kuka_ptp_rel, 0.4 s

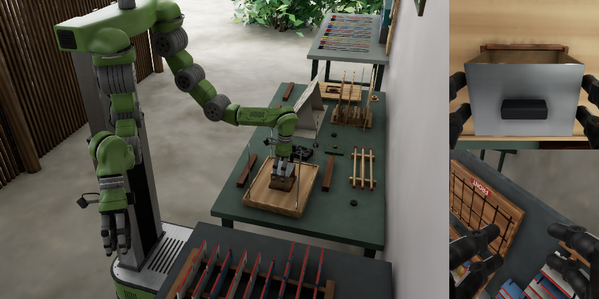R joints 62 -13 73 69 141 117 -39, 328 -666 351, 27 -50 -82, -38 73 -57, 46, tips 18 -31 146, 18 31 147, -18 31 147, -18 -31 147. L joints -7 28 6 65 137 124 49, 588 134 100, -1 1 -100, 8 100 1, 112, tips 19 64 147, 18 -64 147, -18 -64 147, -18 64 147. Torso joints 738. Base. Camera 846 -1237 1085, -30 79 -54, 94 33 -4

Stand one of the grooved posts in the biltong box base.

R: GRIP(46.1)
L: PTP_REL {A1 -0.01, A2 -0.63, A3 1.62, A4 1.07, A5 -2.01, A6 3.27, A7 -2.01}
L: GRIP(114.7)
